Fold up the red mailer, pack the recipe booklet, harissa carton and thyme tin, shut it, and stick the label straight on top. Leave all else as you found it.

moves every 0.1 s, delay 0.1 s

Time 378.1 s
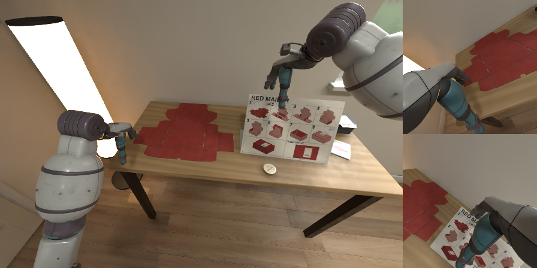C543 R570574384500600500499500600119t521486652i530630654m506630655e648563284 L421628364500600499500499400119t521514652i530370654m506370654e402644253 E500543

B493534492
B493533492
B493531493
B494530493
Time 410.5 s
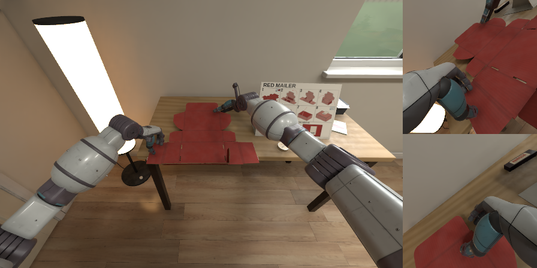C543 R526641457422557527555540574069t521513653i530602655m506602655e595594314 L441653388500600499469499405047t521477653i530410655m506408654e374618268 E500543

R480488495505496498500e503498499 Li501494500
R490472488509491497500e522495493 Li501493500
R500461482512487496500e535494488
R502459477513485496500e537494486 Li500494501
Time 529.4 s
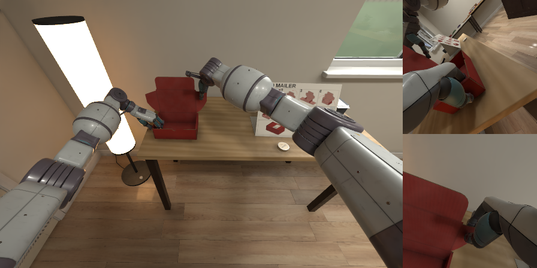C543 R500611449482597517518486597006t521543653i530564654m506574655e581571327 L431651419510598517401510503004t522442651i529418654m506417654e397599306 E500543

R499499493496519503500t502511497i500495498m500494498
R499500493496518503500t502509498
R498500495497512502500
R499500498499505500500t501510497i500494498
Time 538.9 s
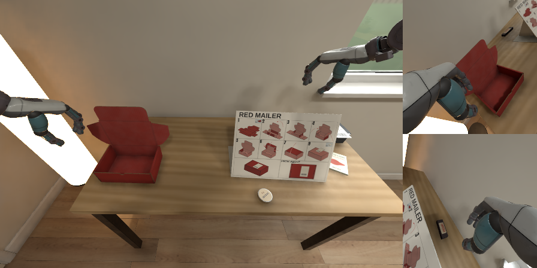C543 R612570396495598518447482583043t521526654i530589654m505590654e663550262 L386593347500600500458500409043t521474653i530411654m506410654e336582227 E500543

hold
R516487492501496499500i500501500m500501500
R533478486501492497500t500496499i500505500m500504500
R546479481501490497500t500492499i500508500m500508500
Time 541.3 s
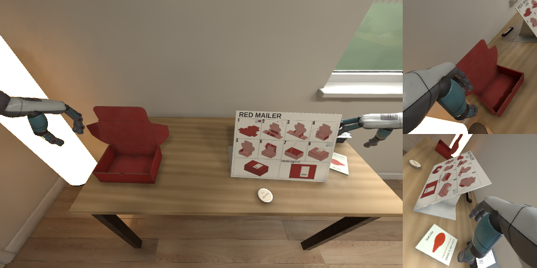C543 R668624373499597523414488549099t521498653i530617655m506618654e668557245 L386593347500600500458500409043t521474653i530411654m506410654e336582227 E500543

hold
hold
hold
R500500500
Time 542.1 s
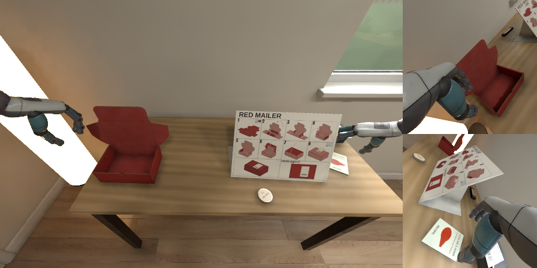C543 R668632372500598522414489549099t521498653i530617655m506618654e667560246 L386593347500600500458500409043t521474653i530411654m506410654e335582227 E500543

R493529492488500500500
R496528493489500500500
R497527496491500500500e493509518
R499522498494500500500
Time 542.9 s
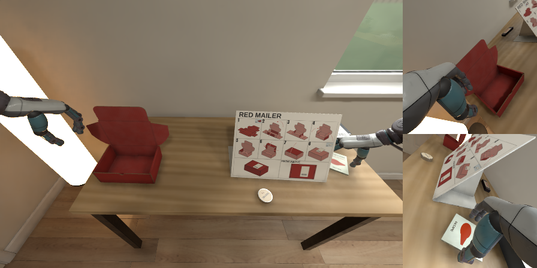C543 R666651367499600500414499550099t521498653i530617655m506618654e663567255 L386593347500600500458500409043t521474653i530411654m506410654e336582227 E500543

hold
hold
R500501500
R500503500
R500505500
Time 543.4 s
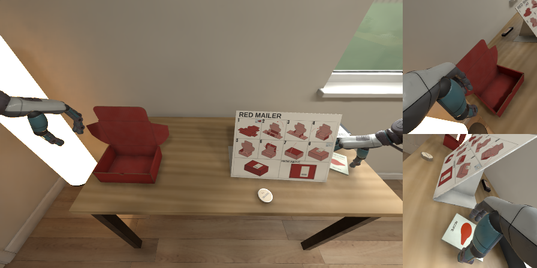C543 R666652367499600501414499550099t521498653i530617655m506618654e663567255 L386593347500600500458500409043t521474653i530411654m506410654e336582227 E500543

R499506500
R500506500
R500506500
R500500500
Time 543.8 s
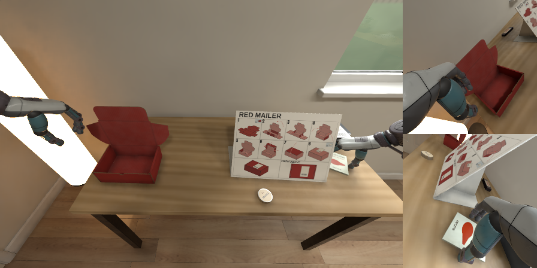C543 R665653367499600501414499550099t521498653i530617655m506618654e662568255 L386593347500600500458500409043t521474653i530411654m506410654e336582227 E500543

hold
hold
hold
hold
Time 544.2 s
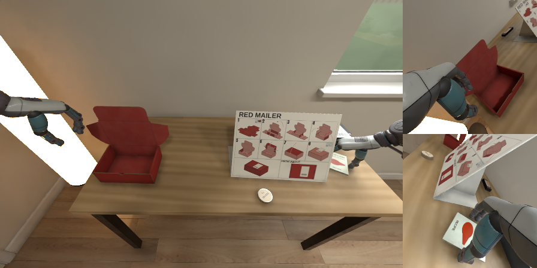C543 R665653367499600501414499550099t521498653i530617655m506618654e662568255 L386593347500600500458500409043t521474653i530411654m506410654e336582227 E500543

Rm500500501
R501499500t500503500i500498500m500497500
R501497500t500506500i500494500m500494500
R500495500t500509500i500491500m500491500
Rt500511500i500490500m500490500
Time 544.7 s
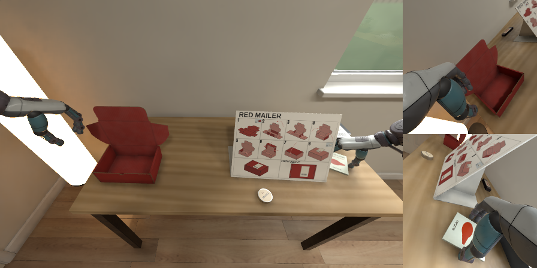C543 R666653367499600501414499550091t521502653i530613655m506614654e662568255 L386593347500600500458500409043t521474653i530411654m506410654e335582227 E500543

R500498500t500505500i500495500m500495500
Rt500499500i500495500m500495500
Rt500505500m500498500
Rt500508500i500495500m500498500
R500501500t500510500i500495500m500498500
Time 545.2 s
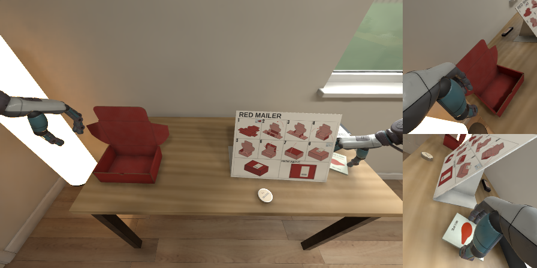C543 R666652367499600501414499550077t521508653i530605655m506606654e663568255 L386593347500600500458500409043t521474653i530411654m506410654e336582227 E500543

R500503500t500510500i500494500m500496500
R500505500t500510500i500493500m500495500
Rt501510500m500495500
Rt501511499i500493499m500494499
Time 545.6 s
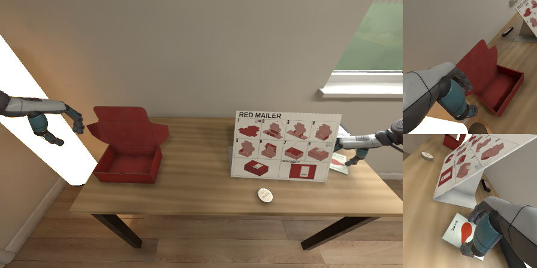C543 R666652367499600501414499550066t521515653i530600655m506604655e663568255 L386593347500600500458500409043t521474653i530411654m506410654e336582227 E500543

R500506500t501507499i500495499m500495499
Rt500505500i500497500m500496500
Rt500507500i500496500m500496500
Rt501516499i499491500m500493500
Rt501517498m500493499
Ri500490499
Rt501518498i500489499m500492499
Rt501519498
Rt501520498
Rt502521497i500488498m500491498
Rt502522497i500487498
Rt502523497i500486498
Rt502524497m500490498
R501504500t502525496i500485498
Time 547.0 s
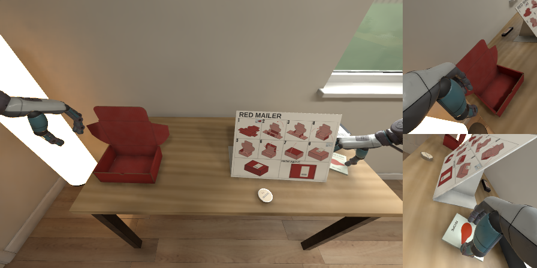C543 R666652368499600501414499550066t521515653i530599655m506603654e663568255 L386593347500600500458500409043t521474653i530411654m506410654e336582227 E500543

R501500501t502526496
R502494501t502527496i500484498m500489498
R502483502501500499500
R502472501504499499500
R502464498509499499500
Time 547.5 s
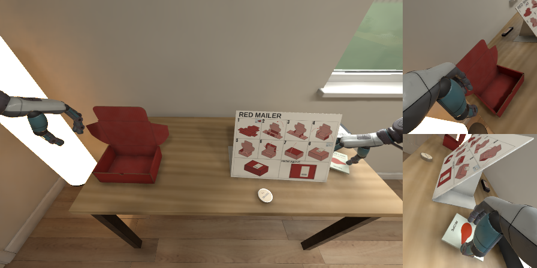C543 R666649368500600501414499550066t521515653i530599655m506603655e663567254 L385593347500600500458500409043t521474653i530411654m506410654e335582227 E500543

R503462491512499500500
R501465474509497500500
R499470459504495500500
R497473451500495500500
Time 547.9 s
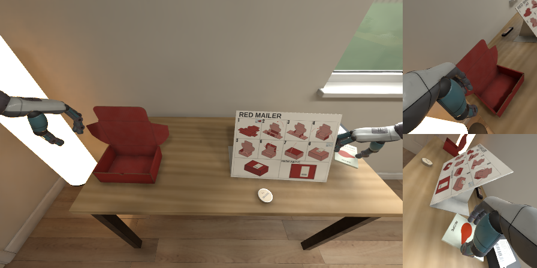C543 R667634364501599514412494548066t521515653i530599655m506603655e668558242 L386593347500600500458500409043t521474653i530411654m506410654e336582227 E500543

R495474450499495500500
R491475450499495500500
R486476451499495501500
R477479456498494501500e501468465
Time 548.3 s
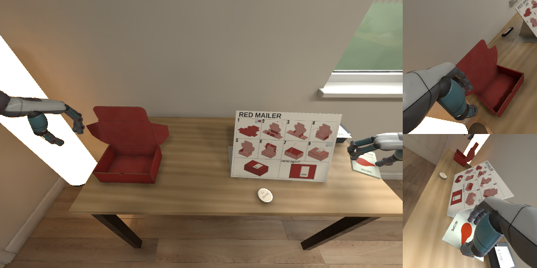C543 R664623344501599515409495542066t521515653i530599655m506603655e673542223 L386593347500600500458500409043t521474653i530411654m506410654e336582227 E500543

R466483463498494500500
R454488476499495500500
R447494486499496501500
R444498495499497501500
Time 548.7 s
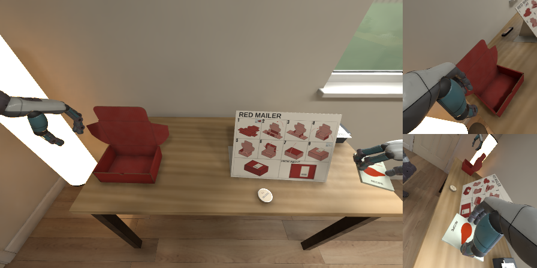C543 R651616329501599514406496535066t521515653i530599655m506603655e672530210 L386593347500600500458500409043t521474653i530411654m506410654e335582227 E500543

R444500499499497501500
R443500500
R443500500499498500500
R443500500499497500500
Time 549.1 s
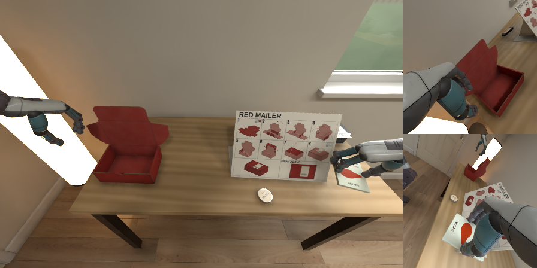C543 R628615327500599513405496531066t521515653i530599655m506603655e672530211 L386593347500600500458500409043t521474653i530411654m506410654e335582227 E500543

R443500501500497501500
R443501501500497501500
R444500500
R444500500500497500500
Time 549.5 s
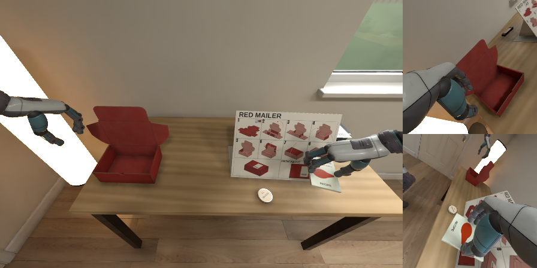C543 R604615327500599512404497528066t521515653i530599655m506603655e673536217 L386593347500600500458500409043t521474653i530411654m506410654e336582227 E500543

R444500500500497500500
R443501500500497501500
R444500501500498501500
R444500501500498500500e491530537
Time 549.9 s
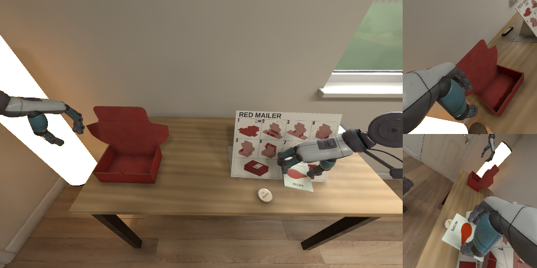C543 R580616327500599511403497524066t521515653i530599655m506603655e672547228 L386593347500600500458500409043t521474653i530411654m506410654e335582227 E500543

R443500500500497500500e489531539
R443499500500497500500e486531542
R443500500500497500500e482532544
R443500500e478531546
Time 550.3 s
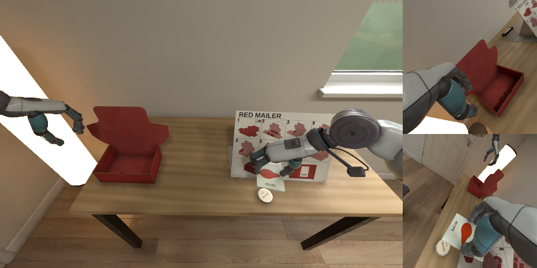C543 R557616327500599511402498521066t521515653i530599655m506603655e667561245 L386593347500600500458500409043t521474653i530411654m506410654e335582227 E500543

R443500500500498501500e475530546
R444500500499497501500
R443499500500497500500
R443500500500497500500
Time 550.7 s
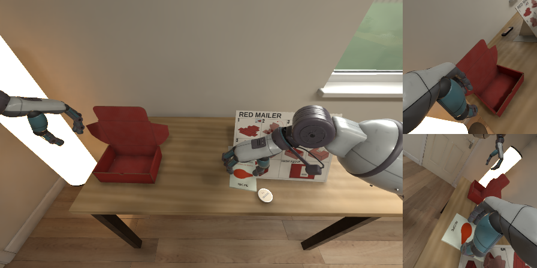C543 R533616327500600510401498517066t521515653i530599655m506603655e657573265 L386592347500600500458500409043t521474653i530411654m506410654e335582227 E500543

R443500500
R444501500500498500500e458520544
R444500500500497500500e456517543
R443500500500497500500e453516541
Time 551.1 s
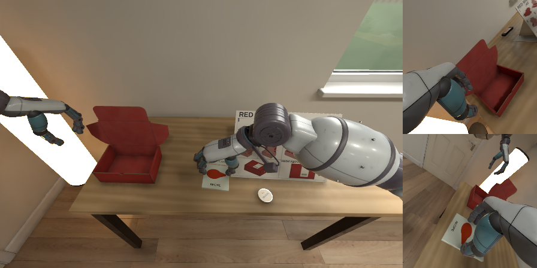C543 R510616327500600509401499514066t521515653i530599655m506603655e640584284 L386593347500600500458500409043t521474653i530411654m506410654e335582227 E500543

R443500501500498501500e451515538
R444500502500498501500
R445502504500497500500
R446503507
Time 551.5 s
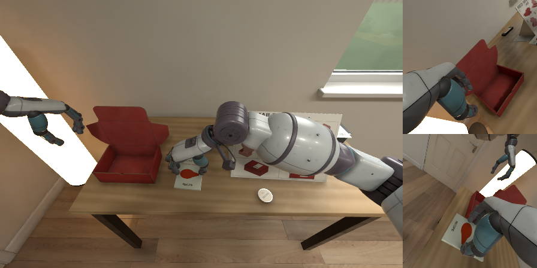C543 R486616327500600509401499510066t521515653i530599655m506603655e619590301 L386593347500600500458500409043t521474653i530411654m506410654e335582227 E500543

R447504510500498500500
R449505512500498501500
R450505515501498501500
R452507517
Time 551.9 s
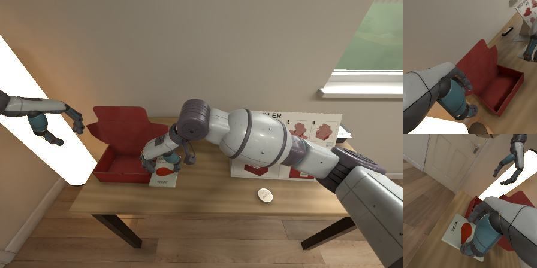C543 R464618331501600508400500507066t521515653i530599655m506603655e597593312 L386593347500600500458500409043t521474653i530411654m506410654e336582227 E500543

R453508519500499500500e455499515
R454509521500498500500e456498513
R455509522e457498511
R455509522501499501500
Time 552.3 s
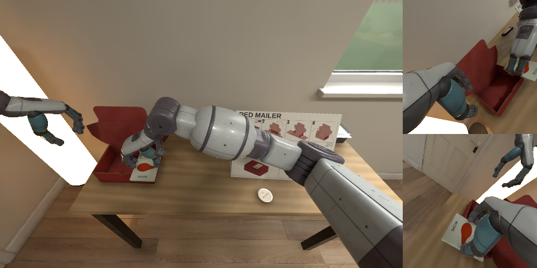C543 R444621339501600508400501505066t521515653i530599655m506603655e578594319 L386593347500600500458500409043t521474653i530411654m506410654e335582227 E500543

R456509523501499501500
R456509523
R460509521501499501500
R475505512
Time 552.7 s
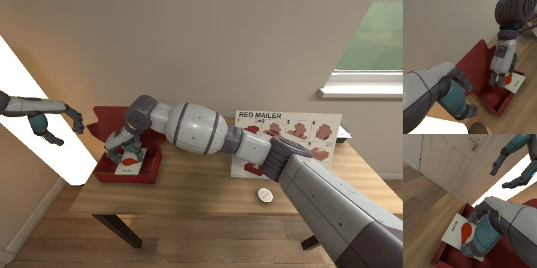C543 R425625348501600508400501503066t521515653i530599655m506603655e558593322 L386593347500600500458500409043t521474653i530411654m506410654e335582227 E500543

R492502505
hold
hold
hold
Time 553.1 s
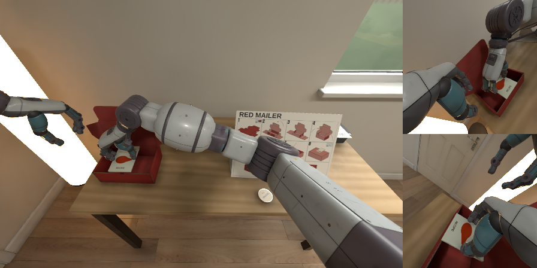C543 R418626351500600508400500502066t521515653i530599655m506603655e552592322 L386593347500600500458500409043t521474653i530411654m506410654e336582227 E500543

R500502501
R501512509
R502523516
R502531514499500501500
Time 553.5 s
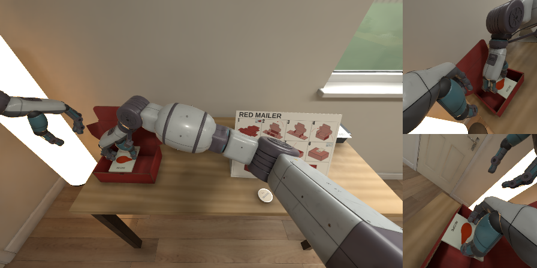C543 R419628353500600509400500502066t521515653i530599655m506603655e552593322 L386593347500600500458500409043t521474653i530411654m506410654e336582227 E500543

R501534508498500501500e499512494
R501535505
R500533504499500500500
R500528503498500500500
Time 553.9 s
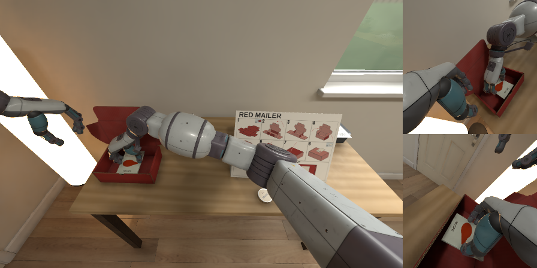C543 R419642357499600507400499502066t521515653i530599655m506603655e552598319 L386593347500600500458500409043t521474653i530411654m506410654e335582227 E500543

R500520502
R500511501
R500504500500500500500
hold
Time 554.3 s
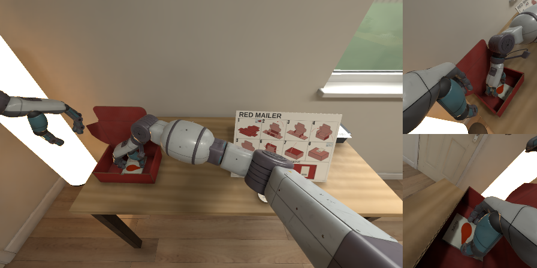C543 R419651358499600504400499502065t521515653i530599655m506603655e550602317 L386593347500600500458500409043t521474653i530411654m506410654e336582227 E500543

hold
L510487506500500499500t500502500i500497500m500498500e496485509
Rt502519498i499490499m500493499 L521474511500499498500t500506500i500494500m500494500e493471518
R501501501t501505500i500501500m500500499 L526467513501499498500t500508500i500492500m500492500e494468523
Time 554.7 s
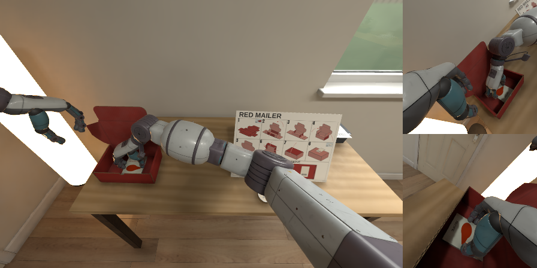C543 R419651358499600504400499502065t521515653i530598655m506603655e551602317 L388589348501600500458501409045t521475653i530409655m506409654e335580229 E500543

Rt501495500i500508500m500504500 L526470512500499497500
Rt501493500i500509500m500505500 L524471512500499497500
R499495499t501491500i500509500 L526472514501499497500
R499482498501500500500t500492500i500506500 L531471516501499497500
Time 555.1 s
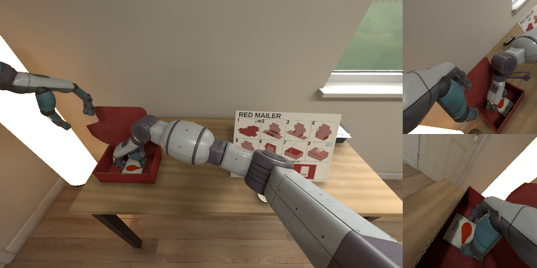C543 R419651358499600504400499502075t521511653i530606655m506607655e550602317 L399577354504600500460502408059t521482653i530402654m506402654e335573240 E500543

R500468496502500500500t500496500i500501500 L537471518501499496500
R501456493503500500500t500501500i500499500e506482511 L542474521501499496500
R506453490t500502500e511480511 L546480523501498496500
R519456489502500500500 L548487524501498496500
